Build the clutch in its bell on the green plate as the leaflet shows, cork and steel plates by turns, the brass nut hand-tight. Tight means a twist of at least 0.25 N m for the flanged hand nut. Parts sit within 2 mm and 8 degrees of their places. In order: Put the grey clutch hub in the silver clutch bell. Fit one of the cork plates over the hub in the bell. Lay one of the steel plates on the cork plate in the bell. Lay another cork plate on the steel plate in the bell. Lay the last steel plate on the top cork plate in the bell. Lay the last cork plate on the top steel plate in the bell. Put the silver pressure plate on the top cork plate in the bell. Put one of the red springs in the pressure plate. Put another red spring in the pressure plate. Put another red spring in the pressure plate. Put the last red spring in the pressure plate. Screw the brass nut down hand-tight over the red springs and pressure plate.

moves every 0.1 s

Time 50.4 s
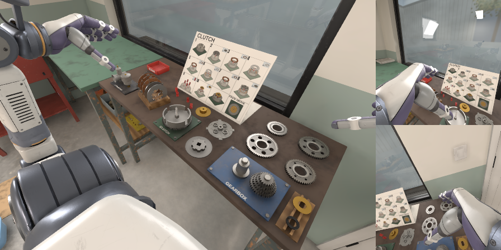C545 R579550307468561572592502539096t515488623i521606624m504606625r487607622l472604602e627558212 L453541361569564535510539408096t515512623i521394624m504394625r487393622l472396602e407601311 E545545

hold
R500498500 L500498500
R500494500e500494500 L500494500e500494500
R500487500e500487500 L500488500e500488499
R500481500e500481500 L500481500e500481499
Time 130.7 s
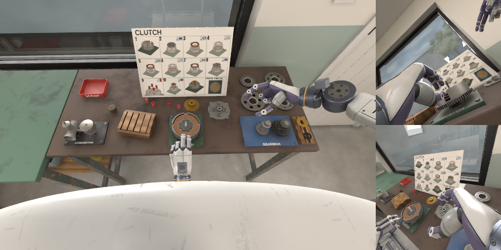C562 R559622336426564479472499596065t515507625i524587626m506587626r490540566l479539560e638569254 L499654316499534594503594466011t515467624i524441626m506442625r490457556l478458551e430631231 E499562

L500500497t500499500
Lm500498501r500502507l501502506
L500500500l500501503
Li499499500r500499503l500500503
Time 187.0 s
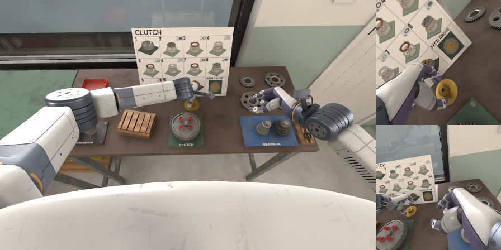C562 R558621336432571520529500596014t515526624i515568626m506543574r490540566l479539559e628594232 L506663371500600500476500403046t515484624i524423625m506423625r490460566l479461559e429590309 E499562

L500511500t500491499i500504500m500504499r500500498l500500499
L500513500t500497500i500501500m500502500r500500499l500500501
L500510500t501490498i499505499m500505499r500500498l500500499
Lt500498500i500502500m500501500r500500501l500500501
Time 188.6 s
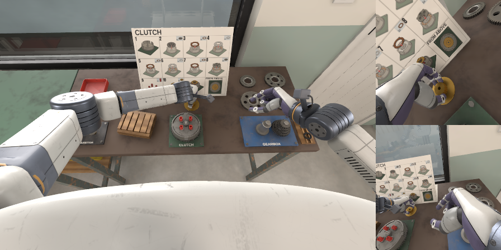C562 R558621336433571520529500596014t515526624i515568626m506543574r490540566l479539559e628594232 L506667371500600500476500403026t515473624i524433625m506432625r490460564l479461557e431592308 E499562

Lt502479494i498513497m500511497r500500497l501499497
Lr500500497
Lr500500497l500500498
Lm499510496r500500497l500500498
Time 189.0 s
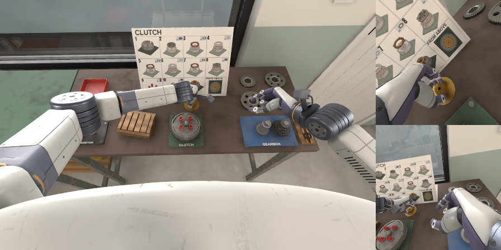C562 R558621336433571520529500596014t515526624i515568626m506543574r490540566l479539559e628594232 L506667371500600500476500403026t515474624i524433626m507433625r490460560l479460555e431592308 E499562

hold
L500498500r500499497l500499498
L500489500
L500477498
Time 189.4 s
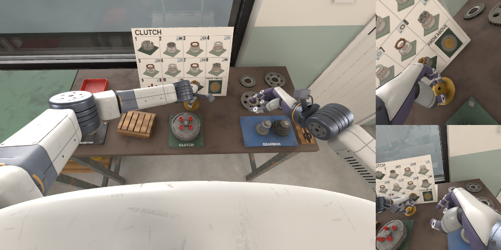C562 R558621336432571520529500596014t515526624i515568626m506543574r490540566l479539559e628594232 L506665370500600500476500403025t515474624i524433626m506433625r490459557l479459552e430592308 E499562

L498464490r500499499l500499499
L497456480e478483504
L494456470e474483502
L493461461r499499499l500500499e473486499
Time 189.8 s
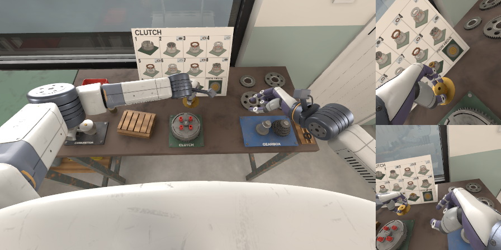C562 R558621336432571520529500596014t515526624i515568626m506543574r490540566l479539559e628594232 L505651364500600500476500403025t515474624i524433626m506433625r490458557l478458552e422586310 E499562

R500500500 L491471453e474493494
L491477449e476497492
L490484449e479500491
L491489452499500500500e483503491
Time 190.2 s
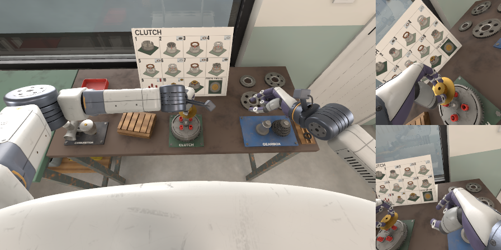C562 R558621336432571520529500596014t515526624i515568626m506543574r490540566l479539559e628594232 L501641345500600500476500403025t515474625i524433626m506433625r490458556l478458551e413584307 E499562

L494501466e490506492
L497511481e496507494
L499511494
L500505499
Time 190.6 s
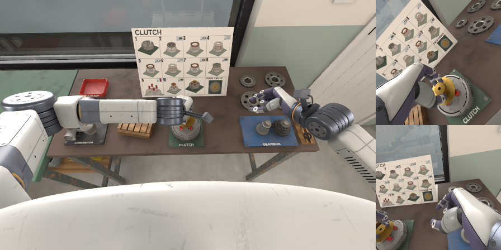C562 R558621336433571520529500596014t515526624i515568626m506543574r490540566l479539559e628594232 L499643336500600500476500403025t515474625i524433626m506433625r490458556l478458551e410587304 E499562

hold
hold
hold
L500501499500500499500
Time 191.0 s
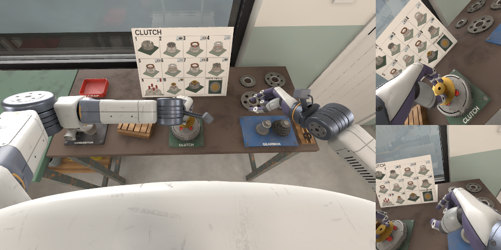C562 R558621336433571520529500596014t515526624i515568626m506543574r490540566l479539559e628594232 L499643336500600500476500403025t515474625i524433626m506433625r490458556l478458551e410587304 E499562

L499504499499500498500t501479493r500499500
L499506499
L499506499500503499500
L500504499501520499500
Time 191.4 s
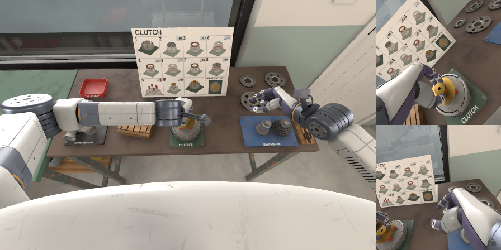C562 R558621336432571520529500596014t515526624i515568626m506543574r490540566l479539559e628594232 L499646335502600499473500404025t514474624i524433626m506433625r490457556l478458551e409588303 E499562

L500502500501538500500e477476500
L500501499501549500500
L500501499500550499500e484458510
L500500499500544499500
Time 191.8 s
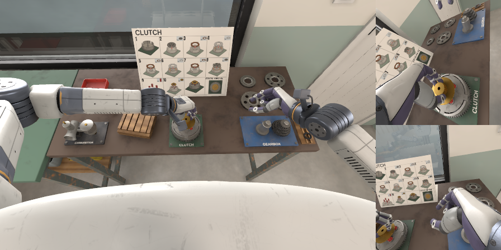C562 R559621336433571520529500596014t515526624i515568626m506543574r490540566l479539559e628594232 L500646335502600499426500433025t514473624i524433626m506433625r490457556l478458551e402576305 E499562

L500500499500538499500
L500500499501533499500e511458518
L500500500501522499500
hold
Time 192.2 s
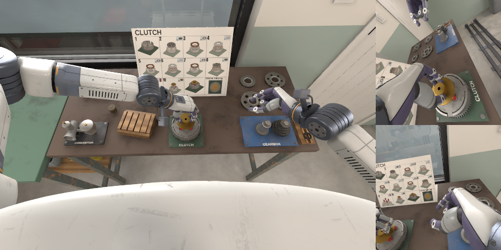C562 R558621336433571520529500596014t515526624i515568626m506543574r490540566l479539559e628594232 L499646335502600499404502472025t514474624i524434626m506433625r490457556l478458551e404561311 E499562

hold
hold
L501500500500499500500t502483495i499509497m500508497
L501501501500497500500t500493499i500504499m500503499
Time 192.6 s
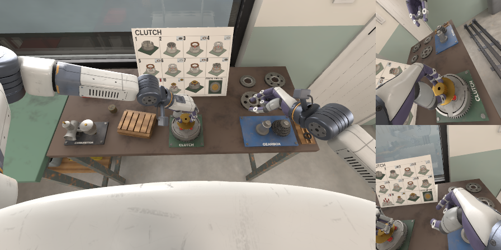C562 R558621336433571520529500596014t515526624i515568626m506543574r490540566l479539559e628594232 L499646335502600499404502471026t514474624i524434626m506433625r490457556l478458551e404561311 E499562

L502501501500492500500t500501500i500499500m500499500
L503501502500488501500t500502500i500497500m500497500
L503501504500485501500t500504500i499494500m500495500
L504501505500484501500t501513500i499484500m500485501r500500503l500501501
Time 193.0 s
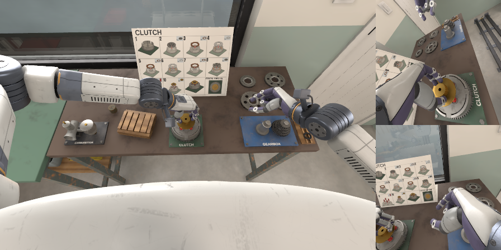C562 R559621336433571520529500596014t515526624i515568626m506543574r490540566l479539559e628594232 L500646336501600499410501456036t513480624i524429626m506429625r490457556l478458551e403565310 E499562

L504501504500484500500t502527499i500475500m500475501r500501504l501502505
L504501503500485501500t502528498m501480500r500502507l501501504
L502501503501485501500t502523497r500501504l500501503
L503501504501485501500t500503499r500500503l501502503
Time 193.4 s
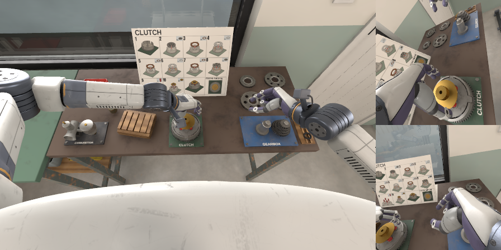C562 R558621336432571520529500596014t515526624i515568626m506543574r490540566l479539559e628594232 L501646337500600499420500440087t515508623i524406626m506406626r490459562l478460555e404573308 E499562

L503502503500486500500t500493501r500500502
L502503505500488500500r500500502l501501502e506509500
L497504516t500495501e504501502
L494503529501497501500r500501501l500499501e505494505
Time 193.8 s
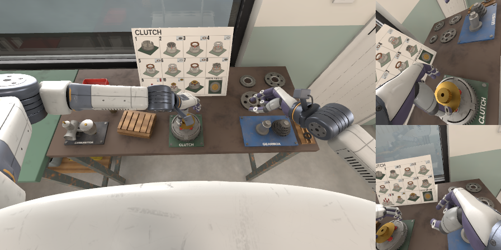C562 R558621336433571520529500596014t515526624i515568626m506543574r490540566l479539559e628594232 L502647340500600499430500428083t516504624i524406626m507406625r490459564l479462558e406576307 E499562

L503503534t499496501r500501501e513494509
L518502532t498492501l500499501
L533502517t502489502r500500501
L540502499500500499500t507488502l500500501
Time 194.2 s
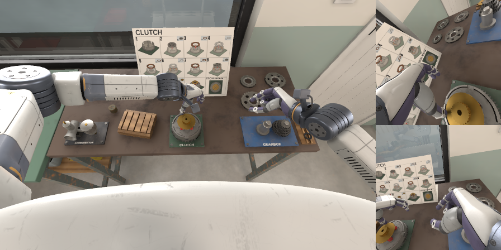C562 R559621336433571520529500596014t515526624i515568626m506543574r490540566l479539559e628594232 L506648351499600500431499428083t504504623i524406626m507406625r490460566l479461559e414575311 E499562

L534501478t513491503
L520501464t517498502e507512498
L497502461t515507501e489509492
L479503468t508512499e476506488
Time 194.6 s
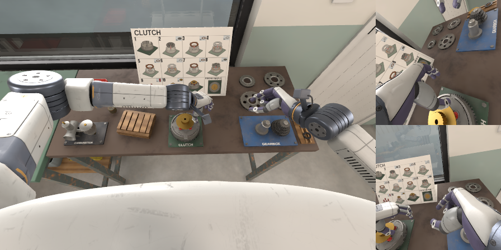C562 R558621336432571521529500596014t515526624i515568626m506543574r490540566l479539559e627594232 L513647340500600500431500428068t524489626i524406626m507406625r490459566l478461560e416578312 E499562

L465504485t502514499e468499487
L462503502t496513499
L469502520t491510499
L482503532t489504499
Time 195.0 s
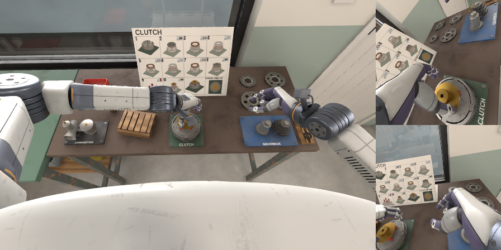C562 R559621336433571521529500596014t515526624i515568626m506543574r490540566l479539559e628594232 L502647342500600500431500427086t524507623i524406626m507406625r490459566l478461560e407576308 E499562

L501503535t491500500
L518502532t490494501
L532501517t495490501e530501513
L539501500t503488502e530505510
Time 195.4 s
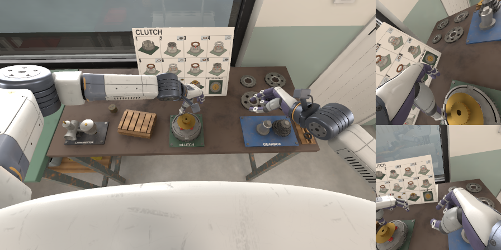C562 R559621336433571520529500596014t515526624i515568626m506543574r490540566l479539559e628594232 L508648351499600500431499428084t500505622i524406626m507406625r490459566l478461560e414574311 E499562

L533501479t512490502
L521502464t517495503
L499504459t517504502
L479504466t513511501
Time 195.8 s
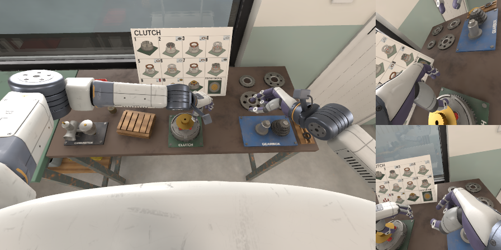C562 R558622336432571520529500596014t515526624i515568626m506543574r490540566l479539559e627594232 L514647342500600500430500428065t516486624i524406626m507406625r490459566l478461560e417578312 E499562

L464505484t507516500e467499487
L460504503t498515499
L468503521t496510499
L482503532t494505499
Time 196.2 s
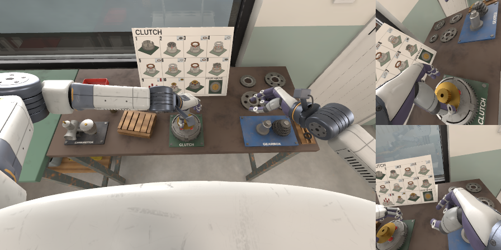C562 R559621336433571521529500596014t515526624i515568626m506543574r490540566l479539559e628594232 L502648342500600499431500427086t525507623i524406626m507406625r490459566l478461560e407576308 E499562

L502503535t493501500
L518502531t491496501
L532500518t492489502e530501513
L540501501t500487502e531505511
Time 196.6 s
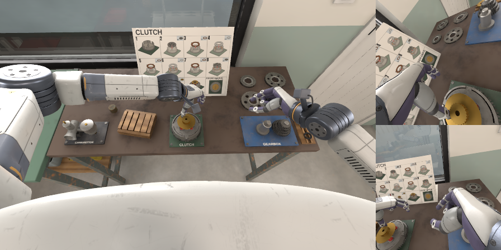C562 R559621336433571521529500596014t515526624i515568626m506543574r490540566l479539559e628594232 L507648351500600499431499428089t513510623i524406626m507406625r490459566l478461560e414574312 E499562

L531502482t500488501
L518502468t505488502
L498503464t507491501
L482504468t509495501
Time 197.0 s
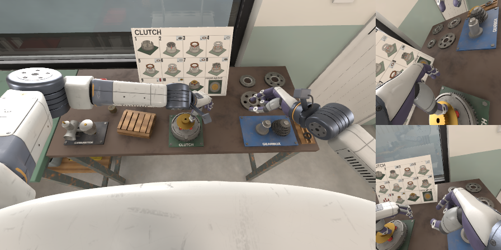C562 R558621336432571520529500596014t515526624i515568626m506543574r490540566l479539559e628594232 L513647341499600500431499428074t510495624i524406626m507406625r490459566l478461560e417577313 E499562

L468505483t509499501
L464506499t507503501e468494487
L469506517t504506501
L480506530t499506500
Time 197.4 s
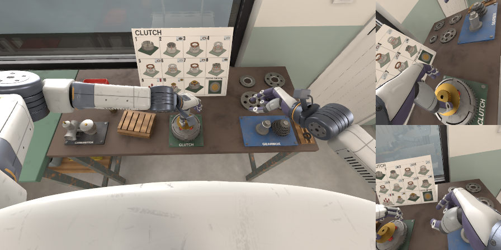C561 R558621336432571521529500596014t515526624i515568626m506543574r490540566l479539559e628594233 L502648342500600499431499428079t522500625i524406626m507406625r490459566l478461560e407575309 E499562

L499506536t496504500
L516505532t494499500
L530504517t495495501
L535503500t497492501e528507509
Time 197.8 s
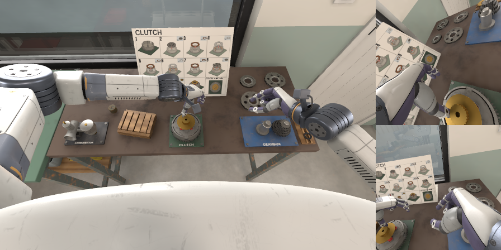C562 R559621336433571520529500596014t515526624i515568626m506543574r490540566l479539559e628594232 L507648351499600499431499428086t514507623i524406626m507406625r490459566l478461560e414574312 E499562

L529503481t500491501e519510504
L518503468t505490502e506512498
L499504464t507493501e489512491
L482505468t508495501e476508487
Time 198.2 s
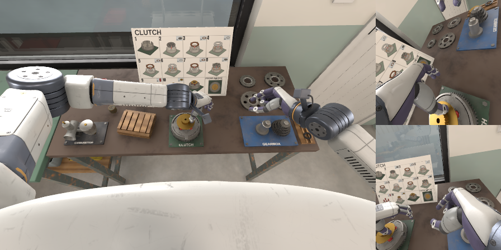C562 R558621336432571520529500596014t515526624i515568626m506543574r490540566l479539559e627594232 L514647342499600499431499428077t510498624i524406626m507406625r490459566l478461560e417576313 E499562

L468505483t508499501
L463506499t507502501
L469506517t504504500
L481507530t500504500
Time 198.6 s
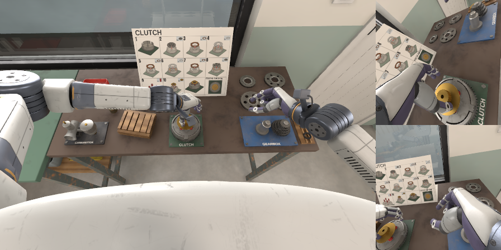C561 R559621336433571521529500596014t515526624i515568626m506543574r490540566l479539559e628594233 L502648342500600499431499428079t522500625i524406626m507406625r490459566l478461560e407575309 E499562

L499506535t496503500
L516505532t494499500e522497512
L530504517t495495500e529503512
L535503500t497492501e528507509
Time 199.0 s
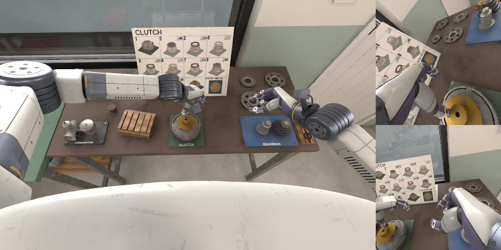C562 R559621336433571520529500596014t515526624i515568626m506543574r490540566l479539559e628594232 L509648351499600499431498428085t513506623i524406626m507406625r490459566l478461560e415573313 E499562

L529503481t500491501e518512502
L518503469t504492501e506513497
L499504464t507493501e489513491
L482504468t508496501e476508488
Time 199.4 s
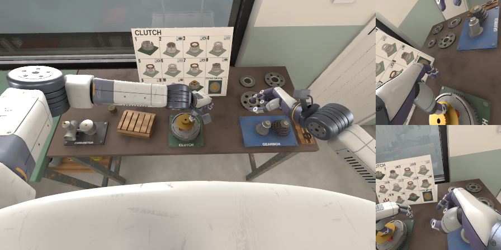C562 R558621336432571520529500596014t515526624i515568626m506543574r490540566l479539559e627594232 L513648341499600500431499428071t509492624i524406626m507406625r490459566l478461560e418576313 E499562

L468505481t510502501
L464506495t509510501
L472506502t503513500
Lt497512499
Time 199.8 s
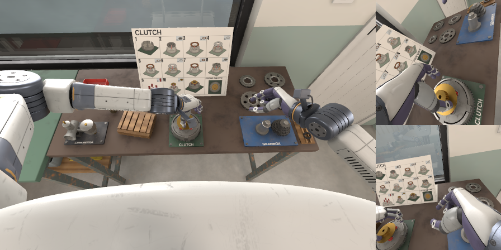C561 R558621336432571521529500596014t515526624i515568626m506543574r490540566l479539559e628594233 L503648339500600500431500427073t523494625i524406626m507406625r490459566l478461560e407575309 E499562

Lt495511499
Lt493510499
Lt492510499
L495504499t491510498
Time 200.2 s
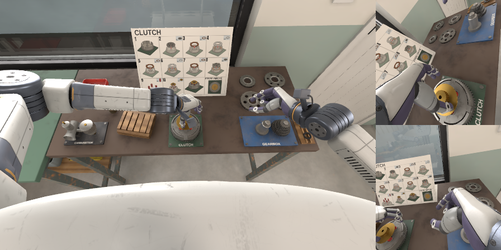C562 R558621336432571520529500596014t515526624i515568626m506543574r490540566l479539559e627594232 L503648339500600499431499427078t522499625i524406626m507406625r490459566l478461560e407575309 E499562

L494500499t490509498
L492498497t491506498
L492497493t496501499
L493501491t502495501
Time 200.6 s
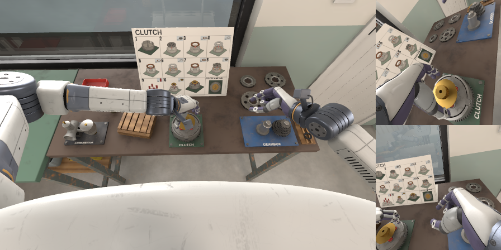C562 R559621336433571520529500596014t515526624i515568626m506543574r490540566l479539559e628594232 L500647336500600500431500428086t511507623i524406626m507406625r490459566l478461560e405575307 E499562

L495505493t504494501
L498508497
L499507500
hold
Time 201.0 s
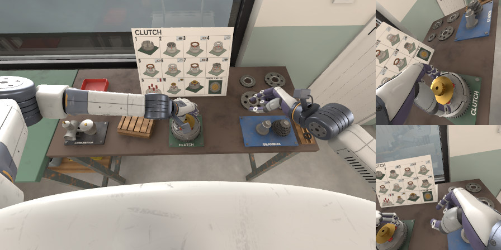C562 R559621336433571520529500596014t515526624i515568626m506543574r490540566l479539559e628594232 L499650335500600500431500428080t515501624i524406626m507406625r490459566l478461560e404576306 E499562

hold
hold
Lt500493500i500504500m500505500
hold
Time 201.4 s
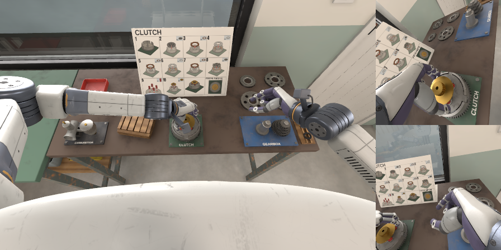C562 R558621336433571520529500596014t515526624i515568626m506543574r490540566l479539559e628594232 L499650336500600500431500428074t515498624i524408626m506409625r490459566l478461560e404577306 E499562

Lt500494500i500504500m500505500
Lt500499500i500504500m500505500
Li500504500m500505500
Li500504500m500499500
Lt500497501i499500500m500501500
Lt500487500i499504500m500505499r500500499l501499499
Lt501476499i499509500m500511499r500500497l501500497
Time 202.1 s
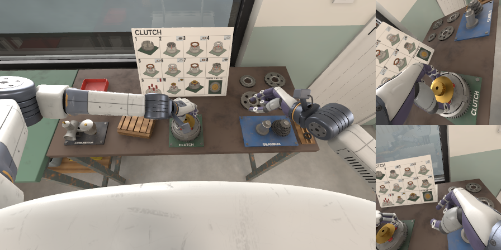C562 R558621336433571520529500596014t515526624i515568626m506543574r490540566l479539559e628594232 L499650336500600500431500428067t515495624i523412625m506412625r490459566l479461559e404576306 E499562

Lt502471497i499513500m500514498l501500497
Lr500500497l501500497
Li499514500r500500497l501500497
Lt501472497i499513499r500500497
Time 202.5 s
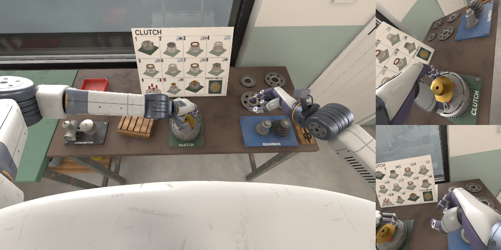C562 R558621336433571520529500596014t515526624i515568626m506543574r490540566l479539559e628594232 L499650336500600500431500428066t515494624i524413626m506413625r490460561l479461555e404576306 E499562

Lr500500497l500500498
hold
Lr500499497l500499498
L501500500500510500500
L501501499500529500500e502468513
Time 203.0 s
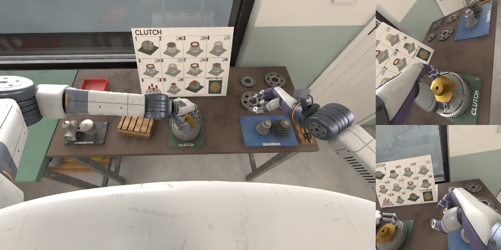C562 R558621336433571520529500596014t515526624i515568626m506543574r490540566l479539559e628594232 L499650336500600500428500430066t515494625i523413625m506413625r490459558l479460552e404576306 E499562

L501501499499540500500r500499498l500499499
L500500500499535499500
L500500500500526499500
L500500500500522500500t499472496r499499499l500499499e517471512
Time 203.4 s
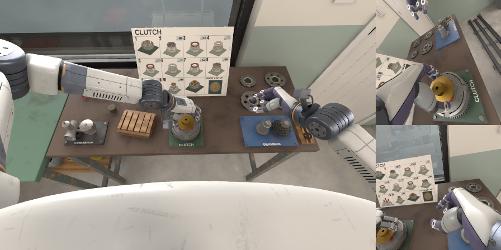C562 R558621336433571520529500596014t515526624i515568626m506543574r490540566l479539559e628594232 L499650335500600499405500469066t517494625i522413625m506413625r490458556l479459551e408557313 E499562

L500500500501521500500e511491506
L500500500500520500500t496472496i501514499e499512498
L500500499500516499500
hold
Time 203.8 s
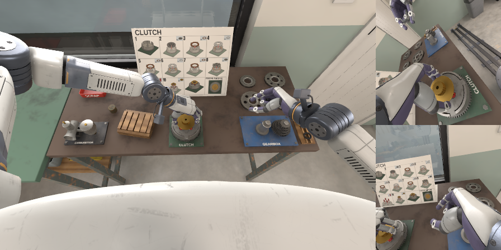C562 R558621336433571520529500596014t515526624i515568626m506543574r490540566l479539559e628594232 L499650335500600500400500493065t519493624i524413625m506413625r490458556l478458550e410558314 E499562

Lt494472496r500499500
hold
hold
Lt493473496i499512500
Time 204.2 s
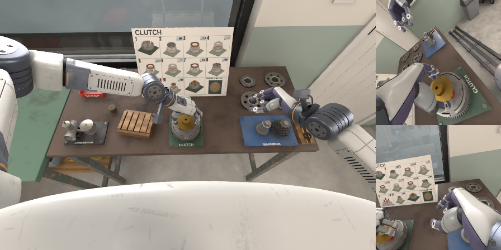C562 R558621336433571520529500596014t515526624i515568626m506543574r490540566l479539559e628594232 L499650335500600500400500495065t518493624i525414625m506413625r490457556l478458550e409559314 E499562

hold
hold
hold
Lt492473496
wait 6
Lt492473496m501513498
hold
L501500502500502500500
L501500502500513501500e497519495
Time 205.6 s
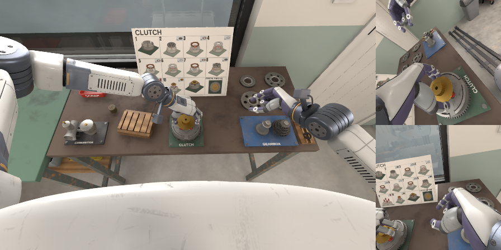C562 R558621336433571521529500596014t515526624i515568626m506543574r490540566l479539559e628594232 L499650335500600499400500497065t516493624i525414625m506413625r490457556l478458550e409559314 E499562

L501500502501526501500e499538491
L500500502500535500500
L500499502500527499500t491472496
L501499502500515499500
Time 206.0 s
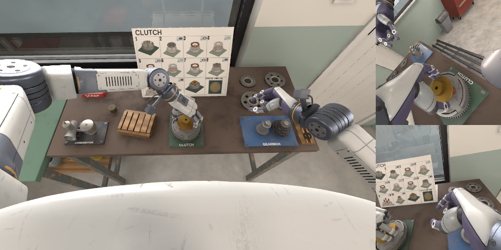C562 R559621336433571520529500596014t515526624i515568626m506543574r490540566l479539559e628594232 L499650335500600499405500530065t516493624i525414625m506413625r490457556l478458550e411571312 E499562

hold
hold
hold
hold
